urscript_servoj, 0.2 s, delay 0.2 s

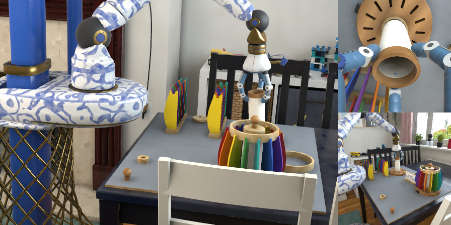R joints -43 48 -42 88 38 54 94, 582 142 158, 8 1 -100, -24 -97 -3, 47, tips 0 -29 146, 28 16 146, -28 16 146. Torso joints 524. Base. Camera 632 -1666 640, -18 94 -29, 98 20 4
servoj([-0.7498, 0.8330, -0.7343, 1.5424, 0.6551, 0.9377, 1.6369])
rq_move(171)
set_thumb([0.000, -0.029, 0.146])
set_index([0.028, 0.016, 0.146])
set_middle([-0.028, 0.016, 0.146])
set_torso([0.524])
set_base([0.000, 0.000, 0.0000])

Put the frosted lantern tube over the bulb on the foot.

servoj([-0.7143, 0.8940, -0.7262, 1.4368, 0.6409, 1.0316, 1.6684])
rq_move(197)
set_thumb([0.000, -0.009, 0.138])
set_index([0.001, 0.001, 0.133])
set_middle([-0.001, 0.001, 0.133])
set_base([0.000, 0.000, -0.0001])
